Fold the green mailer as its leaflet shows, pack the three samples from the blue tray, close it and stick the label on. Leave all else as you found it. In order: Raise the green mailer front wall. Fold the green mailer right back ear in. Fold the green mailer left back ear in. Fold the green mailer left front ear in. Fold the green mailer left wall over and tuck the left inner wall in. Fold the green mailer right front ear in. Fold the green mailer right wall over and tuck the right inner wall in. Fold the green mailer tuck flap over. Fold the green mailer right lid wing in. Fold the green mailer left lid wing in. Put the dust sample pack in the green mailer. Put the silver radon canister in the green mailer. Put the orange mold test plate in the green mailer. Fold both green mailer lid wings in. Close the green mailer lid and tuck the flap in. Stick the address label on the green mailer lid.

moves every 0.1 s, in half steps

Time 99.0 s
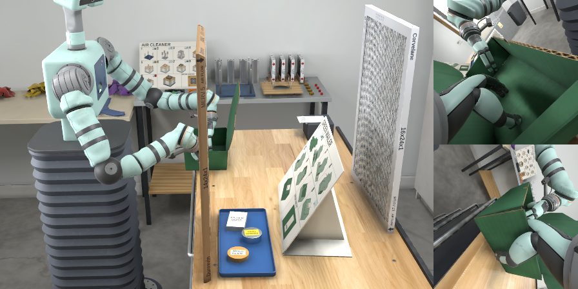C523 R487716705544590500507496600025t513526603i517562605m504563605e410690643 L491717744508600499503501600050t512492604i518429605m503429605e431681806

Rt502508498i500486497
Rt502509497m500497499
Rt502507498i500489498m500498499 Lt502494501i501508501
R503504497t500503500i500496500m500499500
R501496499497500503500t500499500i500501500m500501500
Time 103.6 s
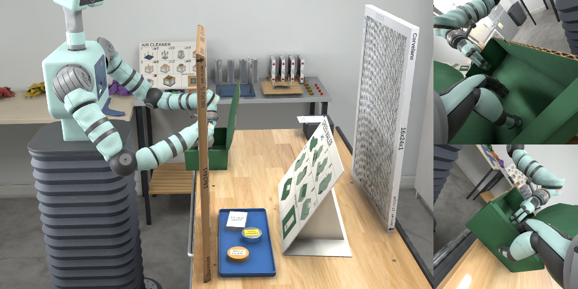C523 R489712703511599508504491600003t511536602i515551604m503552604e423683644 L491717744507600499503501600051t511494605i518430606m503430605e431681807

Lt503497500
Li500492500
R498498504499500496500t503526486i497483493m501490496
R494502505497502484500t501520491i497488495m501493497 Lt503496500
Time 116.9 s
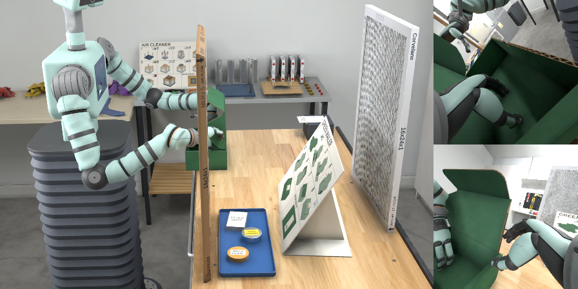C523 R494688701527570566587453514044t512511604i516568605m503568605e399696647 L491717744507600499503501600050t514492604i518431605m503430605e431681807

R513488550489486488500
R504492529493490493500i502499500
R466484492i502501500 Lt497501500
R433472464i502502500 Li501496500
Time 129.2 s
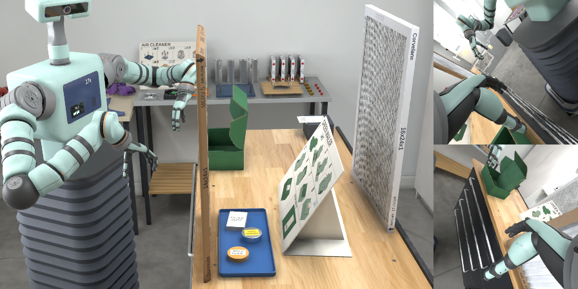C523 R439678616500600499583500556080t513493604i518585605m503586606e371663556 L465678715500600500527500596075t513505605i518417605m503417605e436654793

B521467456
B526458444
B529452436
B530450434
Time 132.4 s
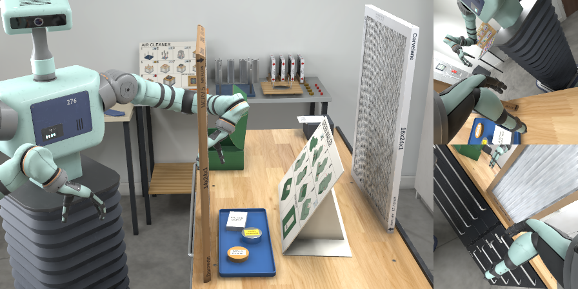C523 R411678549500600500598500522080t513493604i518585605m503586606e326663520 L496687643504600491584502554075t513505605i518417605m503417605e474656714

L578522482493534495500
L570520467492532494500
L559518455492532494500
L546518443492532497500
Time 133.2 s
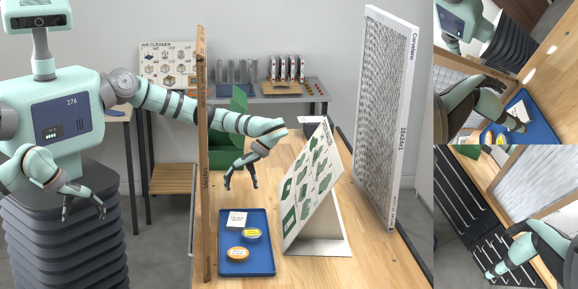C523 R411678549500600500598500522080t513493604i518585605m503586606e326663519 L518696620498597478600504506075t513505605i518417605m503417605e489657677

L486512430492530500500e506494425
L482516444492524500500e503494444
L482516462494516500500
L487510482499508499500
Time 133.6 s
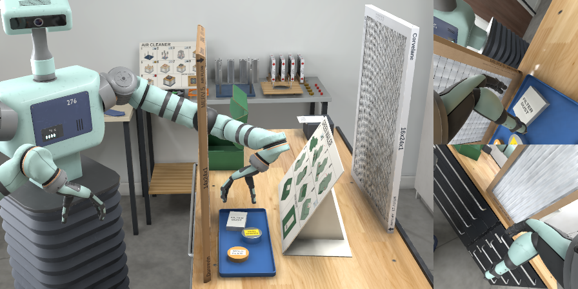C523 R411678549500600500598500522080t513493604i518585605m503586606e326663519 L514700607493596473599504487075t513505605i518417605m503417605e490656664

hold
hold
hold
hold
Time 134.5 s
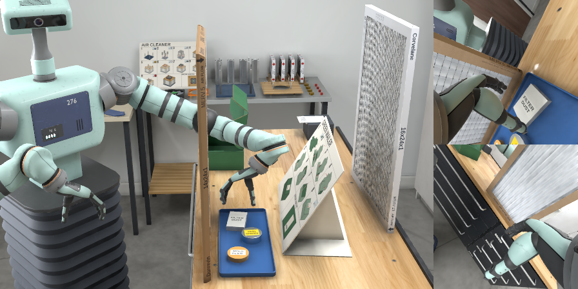C523 R411678549500600500598500522080t513493604i518585605m503586606e326663519 L514701607493596473599503486075t513505605i518417605m503417605e490657663

L493520498500504500500t500496500i500505500m500505500
L489544494499508501500
L490550495
L495548497i500502500m500501500
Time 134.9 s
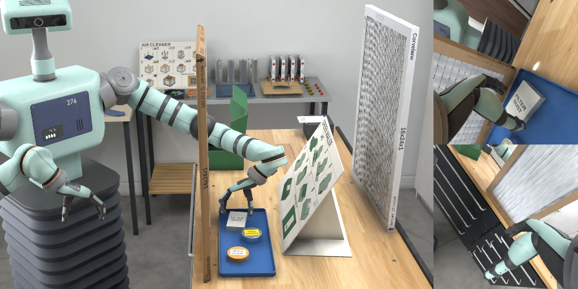C523 R411678549500600500598500522080t513493604i518585605m503586606e326663519 L513711606491596473598504483066t513501605i518422605m503422605e487660660

L497538500500500497500t500494501i500505501m500503500
L497526503t500499500i500501500m500501500
L497512503i500498500m500499500
hold
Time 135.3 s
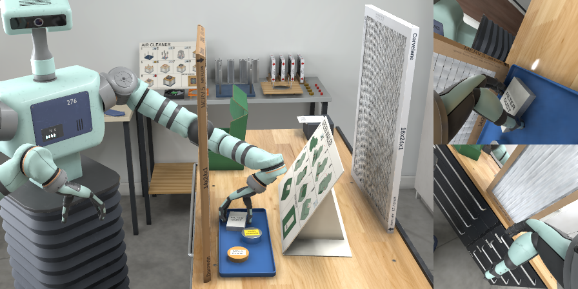C523 R411678549500600500598500522080t513493604i518585605m503586606e326663519 L513716605492596473598503483064t513499605i518422605m503422605e486663657

Lm500499500
Lt500500499i500503500m500503500
Lt500497500i500505500m500505500
Lt500496500m500505500
Lt500495500i500505500m500505500
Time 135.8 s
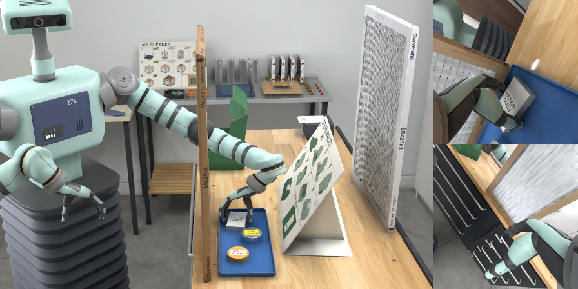C523 R411678549500600500598500522080t513493604i518585605m503586606e326663519 L513716605492596473598503483059t513497605i518426605m503426605e486663657

Lt500496500i500505500m500505500
Lt500496500i500505500m500505500
Lt500501500i500505500m500505500
Lt500496500i500502500m500501500
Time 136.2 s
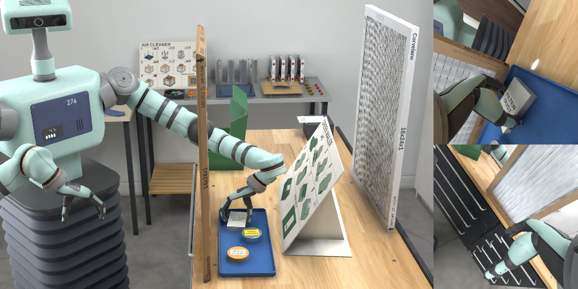C523 R411678549500600500598500522080t513493604i518585605m503586606e326663519 L513716605492596473598503483052t513495605i518430605m503430605e486663657

Lt500489500i500504500m500501500
Lt501482499i499507499m500502499
Li499508499m500504499
Li500510499m500506499
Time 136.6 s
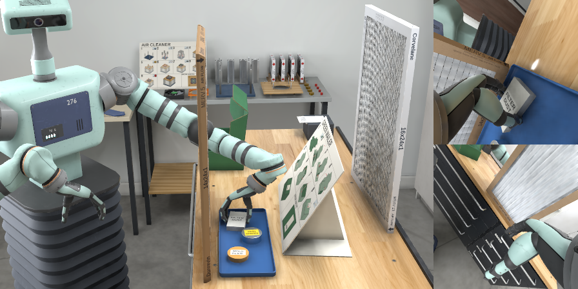C523 R411678549500600500598500522080t513493604i518585605m503586606e326663519 L513716605492596473598503483050t513492605i518430605m503430605e486663657

Li500511499m500507499
hold
Lt500485498m500506499
L501492501
L517460504
L532428509500498500500
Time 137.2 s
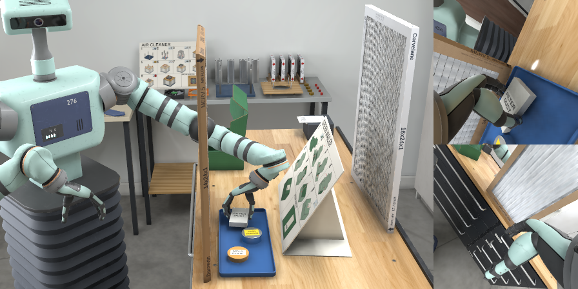C523 R411678549500600500598500522080t513493604i518585605m503586606e326663519 L516710606492596473598503483049t513493604i518431605m503430605e487661657

L532424530500484500500
L522432552500470500500
L500444572499464501500
L480452582499462501500
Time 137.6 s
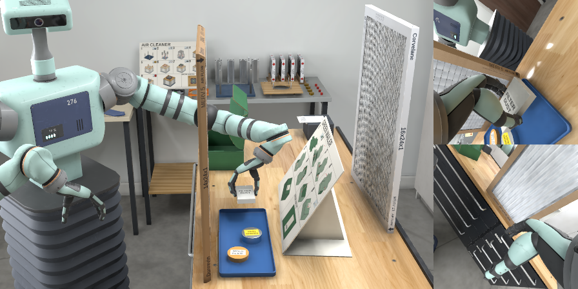C523 R411678549500600500598500522080t513493604i518585605m503586606e326663520 L519697618499596472600503505049t513493604i518431605m503430605e490656673

L467458586499462501500
L458462583500462503500e465500623
L454464581501462501500e455494618
L454464581500462500500e447486614
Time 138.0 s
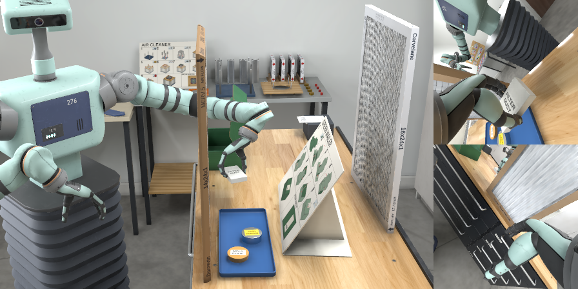C523 R411678549500600500598500522080t513493604i518585605m503586606e326663520 L511689636507596473594502534049t513493604i518431605m503430605e482655702

L453466582499464501500e438482608
L453470585500464503500
L454472587500462503500
L457472587500462503500
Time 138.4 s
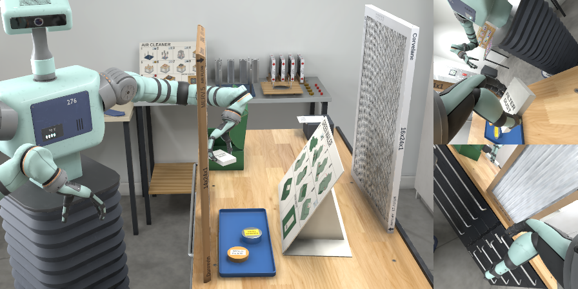C523 R411678549500600500598500522080t513493604i518585605m503586606e326663520 L501682655514596476580503559049t513493604i518431605m503430605e467651725

L458474588500464500500e408498571
L459476590500464500500e402504561
L462478593501464501500e401500554
L466482594501464501500
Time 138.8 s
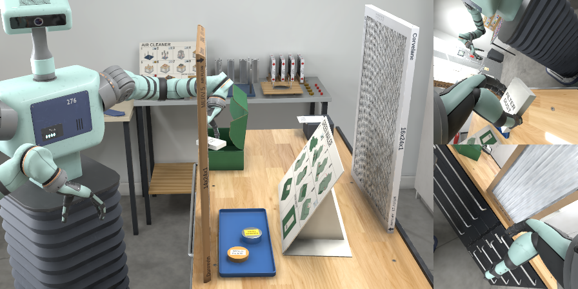C523 R411678549500600500598500522080t513493604i518585605m503586606e326663520 L493678675520596480561503579049t513493604i518431605m503430605e445650739

L472488595501464501500
L479492597501464501500
L489502599500464500500
L497514599500464500500
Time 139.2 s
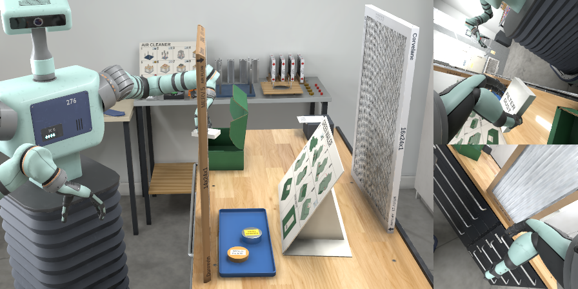C523 R411678549500600500598500522080t513493604i518585605m503586606e326663519 L489677696525596486538504592049t513493604i518431605m503430605e425651744

L509526594503464500500
L519540585503464500500
L528556574501464501500
L533566561503466500500e496550477
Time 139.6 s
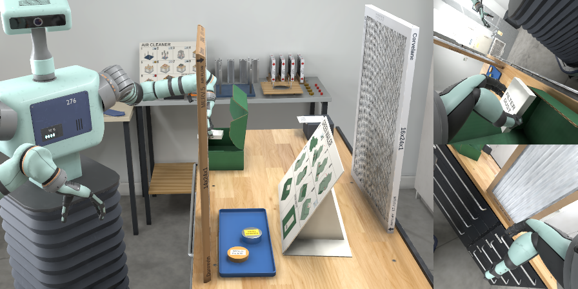C523 R411678549500600500598500522080t513493604i518585605m503586606e326663520 L494688713526596493513504599049t513493604i518431605m503430605e418656743

L532562541501476499500
L523552525501486499500
L511530512503492500500
hold
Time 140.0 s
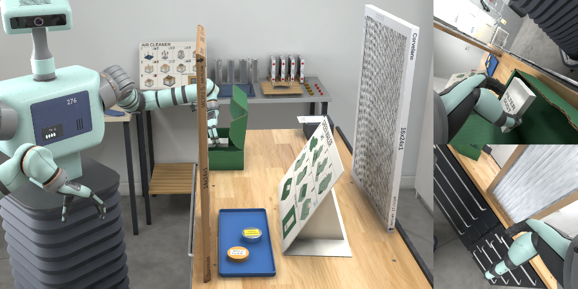C523 R411678549500600500598500522080t513493604i518585605m503586606e326663520 L499697718527596496503503600049t513493604i518431605m503430605e419663739

hold
hold
hold
hold
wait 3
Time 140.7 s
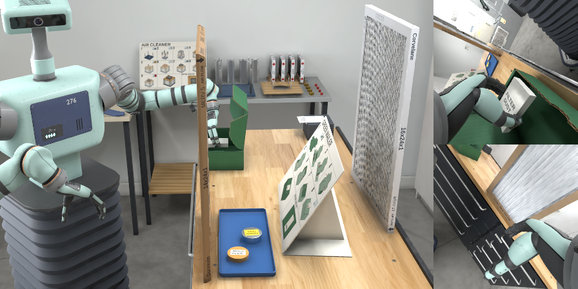C523 R411678549500600500598500522080t513493604i518585605m503586606e326663520 L498697718527596496503503600049t513493604i518431605m503430605e419663739

Lt502484499
L504510499
L516534497499502499500
L521550497
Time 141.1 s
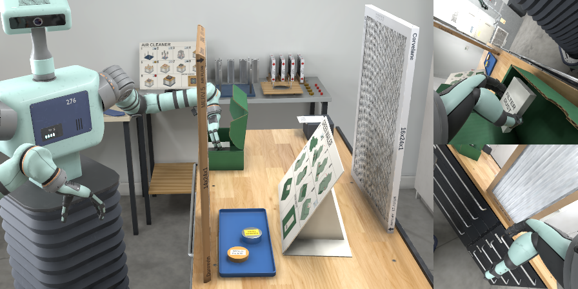C523 R411678549500600500598500522080t513493604i518585605m503586606e326663520 L501703718528596495504504600049t514493605i518431605m503431605e421666737

L517558501
L510554502
L504542502
L500530500
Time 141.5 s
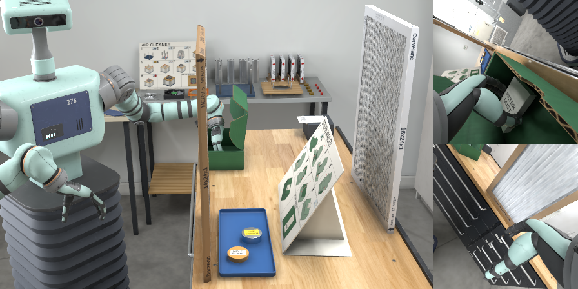C523 R411678549500600500598500522080t513493604i518585605m503586606e326663520 L503714719528596495504504600049t514493605i518431605m503431605e424672733

L499518499t500484498
L499508499t500492500i500505500m500503500
L499502499t501500500i500501500m500501500
Lt500501500i500499500m500499500
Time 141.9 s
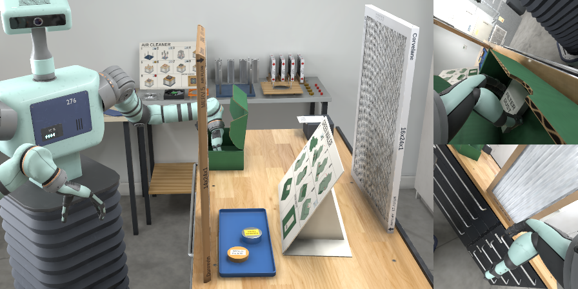C523 R411678549500600500598500522080t513493604i518585605m503586606e326663520 L503716718528596495504504600052t513494604i518430605m503430605e424673732

Lt500501500i500498500m500498500
Lt500501500i500498500m500497500
Lt500502500i500497500m500497500
Lt500503500i500497500m500497500
Lt500502500i500497500
Lt500501500
Lt500499500m500499500
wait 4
Lt499500500
L499496499
hold
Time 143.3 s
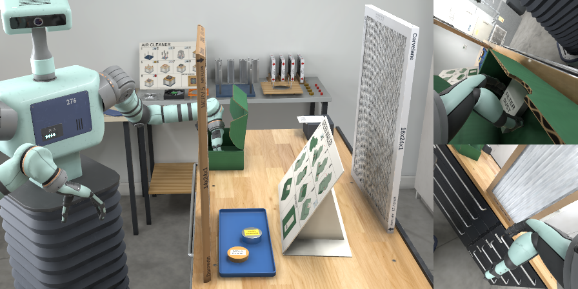C523 R411678549500600500598500522080t513493604i518585605m503586606e326663520 L503716718528596495504504600059t513497604i518425605m503425605e424673732

hold
L494452502t500505500i500494500m500494500e494482514
L487408506t500510500i500489500m500489500e485458532
L473396508i500491500e476446540
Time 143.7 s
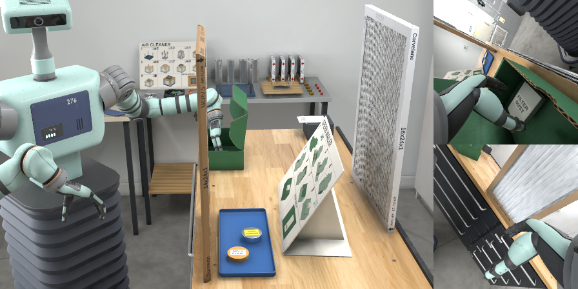C523 R411678549500600500598500522080t513493604i518585605m503586606e326663520 L501704720528596496504503600075t512504605i518416606m503417605e422669735

L462404502500500503500
L459422472498500504500
L463444437498500504500
L478470412498498507500
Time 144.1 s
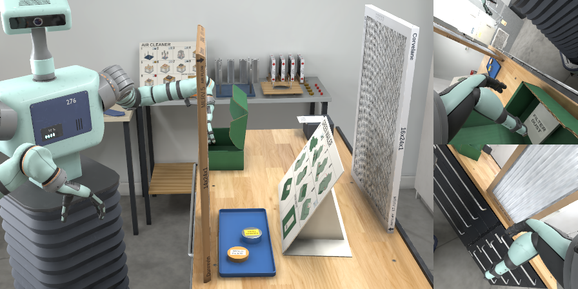C523 R411678549500600500598500522080t513493604i518585605m503586606e326663519 L493690711525597496503503600080t512507604i518414605m503414605e415660741

L497488398498498507500
L510496394498498507500e540514491
L516498395497498508500e553516487
L520500394497498508500e563514484
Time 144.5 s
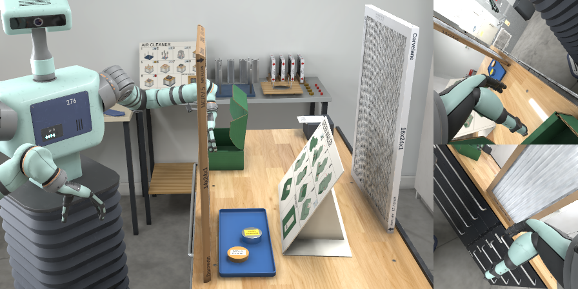C523 R411678549500600500598500522080t513493604i518585605m503586606e326663519 L495689688519598496501504600080t512507604i518414605m503414605e423661740

L522502395497498508500e572510481
L523500397498498510500e576508478
L524500395498496510500
L527500395497496508500
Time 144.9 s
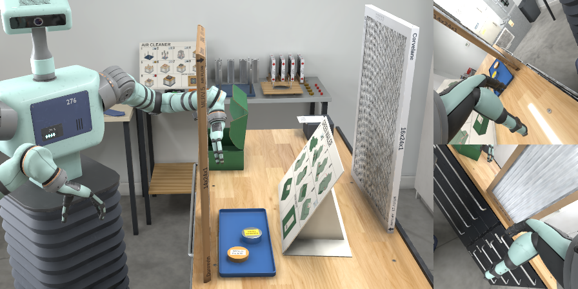C523 R411678549500600500598500522080t513493604i518585605m503586606e326663520 L501690666512599495498505600080t512507604i518414605m503414605e440663735

L529502397497496508500
L529502397498496510500e582510448
L529502397497496511500
L529502397497496511500
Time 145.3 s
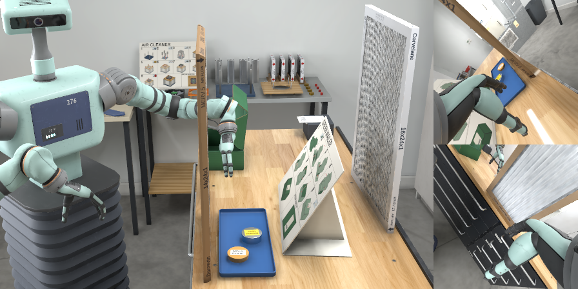C523 R411678549500600500598500522080t513493604i518585605m503586606e326663520 L507692643503600494495506600080t512507604i518414605m503414605e458664724

L530502398497496511500
L530500398497496511500e561516419
L528502400497496511500
L527502398495494512500
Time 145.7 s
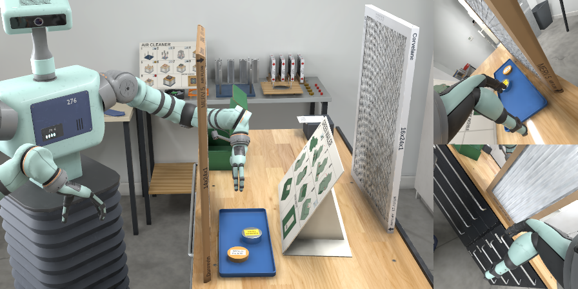C523 R411678549500600500598500522080t513493604i518585605m503586606e326663520 L514693621494600493491507599080t512507604i518414605m503414605e473666707

L527504398495494512500
L527504398495494512500
L527506398495494512500
L526510399495494512500
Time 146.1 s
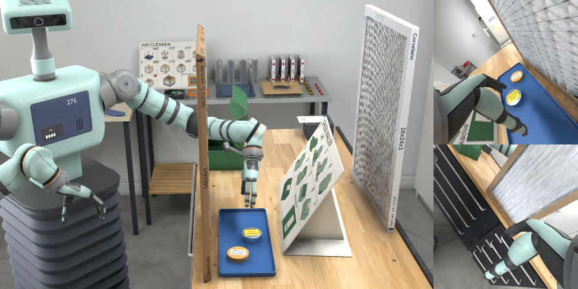C523 R411678549500600500598500522080t513493604i518585605m503586606e326663520 L520695599483598489486509599080t512507604i518414605m503414605e482667686

L521516403495494512500
L510524421495496510500
L502528445498498504500
L499516474499498501500
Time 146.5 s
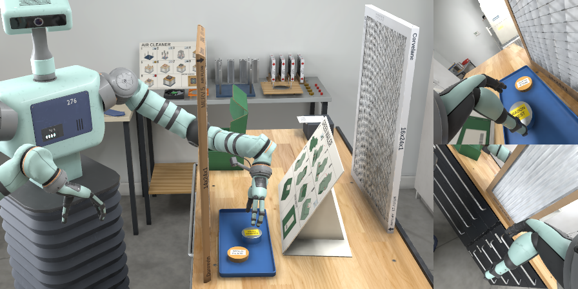C523 R411678549500600500598500522080t513493604i518585605m503586606e326663520 L523701583477596487483509598080t512507604i518414605m503414605e483668668

L498504494
hold
hold
L499496501
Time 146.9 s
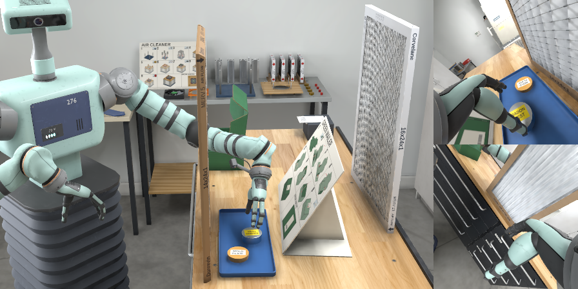C523 R411678549500600500598500522080t513493604i518585605m503586606e326663520 L523701583477596486483510598080t512507604i518414605m503414605e483668667

hold
L499508501t500495500i500503500m500505500
L499530501
L500544503i500503500
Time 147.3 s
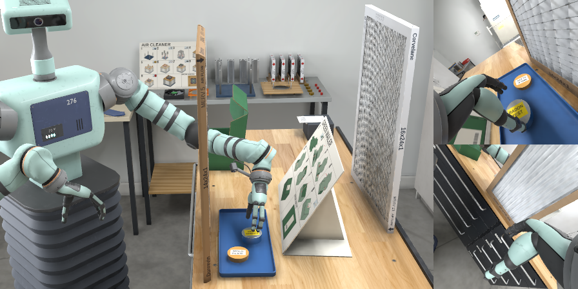C523 R411678549500600500598500522080t513493604i518585605m503586606e326663520 L523706583477596486483510598072t513502605i518418606m503418605e482669666

L498546504t500497500
L497540503t500501500i500501500
L499530501t500501500
L497518500
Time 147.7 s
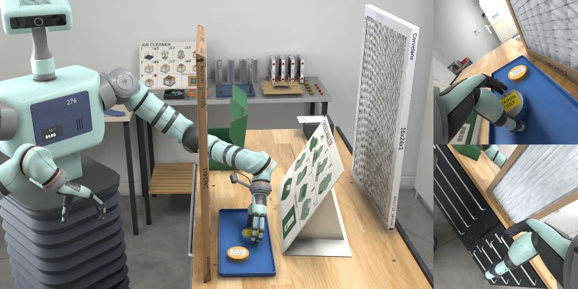C523 R411678549500600500598500522080t513493604i518585605m503586606e326663520 L523715584477596486483510598071t513502605i518419606m503419605e480672664

L499506501
hold
hold
Lt500495500i500504500m500505500
hold
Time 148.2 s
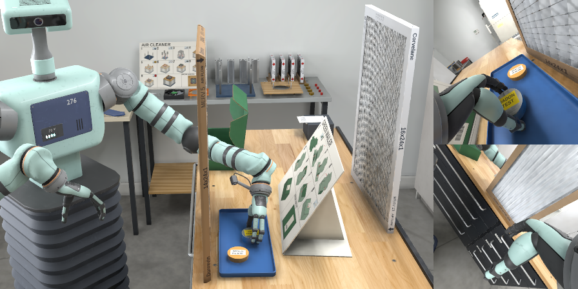C523 R411678549500600500598500522080t513493604i518585605m503586606e326663520 L523715584477596486483510598066t513500605i518421606m503422605e480673664

L497496500t500495500m500505500
Lt500496500i500503500m500505500
Lt500495500i500504500m500505500
Lm500505500
Lt500501500i500503500m501500500
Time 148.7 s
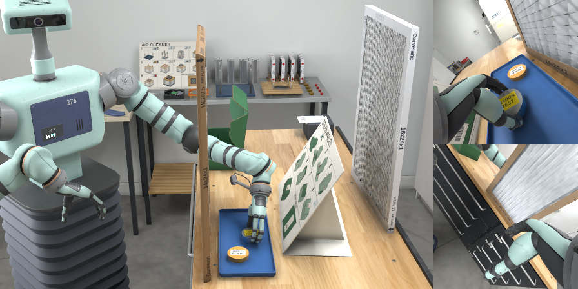C523 R411678549500600500598500522080t513493604i518585605m503586606e326663520 L523715583477596486483510598056t513496605i518426606m503427605e480673664

Lt500501500i500503500
Li500504500
Lt500496500i500501500m500502500
Lt500489500i500503500m499504500
Lt501483499i500507499m499505499
Li499508499m500505499
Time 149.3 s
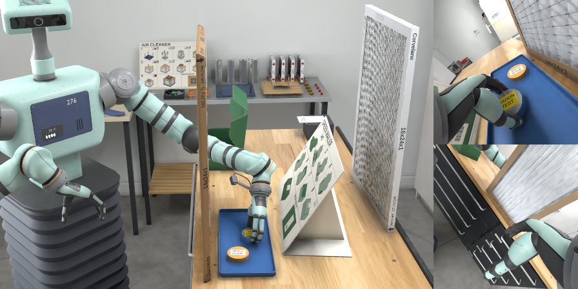C523 R411678549500600500598500522080t513493604i518585605m503586606e326663520 L523715583477596486483510598054t513494605i518428605m503427605e480673664

Lt501484499i499510500m500507499
hold
Lt500484499
hold
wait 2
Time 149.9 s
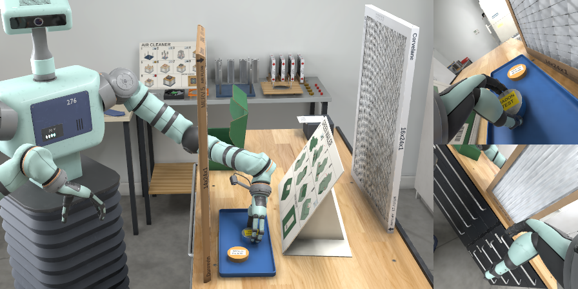C523 R411678549500600500598500522080t513493604i518585605m503586606e326663520 L523715583477596486483510598053t513494605i517428606m503428605e480673664

L498496504
hold
hold
hold
L498464518e503500519
